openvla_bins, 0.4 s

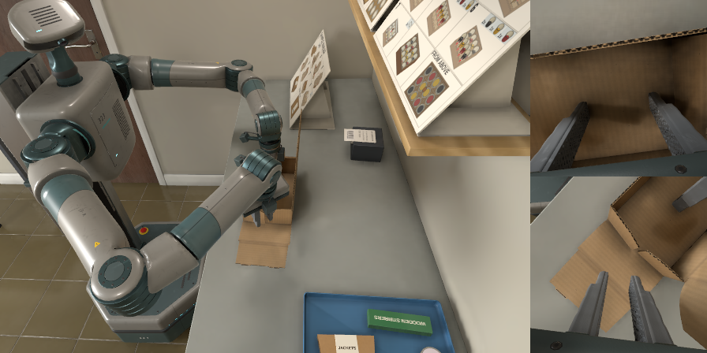R -6 119 942, 1 52 85, 87 -43 25, 28. L 28 28 1175, 7 72 69, 14 -69 71, 78. Base. Camera 845, -5 -72 -69

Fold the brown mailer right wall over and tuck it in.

122 169 105 101 69 51 0 128 130 130 128 128 128 157 128 128 128
